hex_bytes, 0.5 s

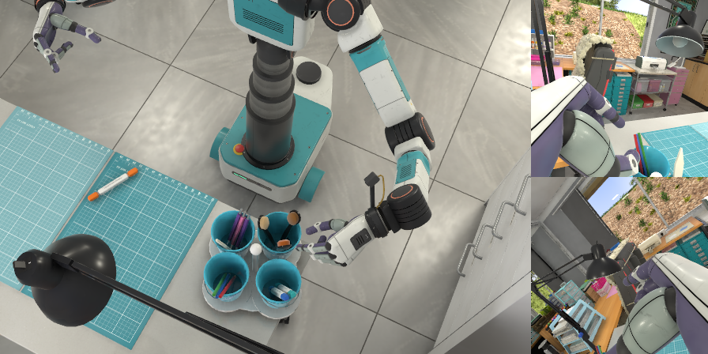R -370 1152 842, 78 15 -61, -60 -11 -79, 65, tips 15 -10 122, 16 103 119, 6 36 87, -9 32 78, -19 32 71. L 120 1290 482, -76 61 21, 44 25 86, 15, tips 16 -23 121, 16 -70 123, 6 -36 85, -8 -31 76, -18 -32 69. Camera 1603, 2 90 44, 100 -3 0

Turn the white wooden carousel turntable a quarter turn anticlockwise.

8057F97FA8008008004D88008008008008008008008008008008008008008008006797A7BAE4046D2A14BFB7FB8478107EF79F8068007F581B7FA7FB81E801800816
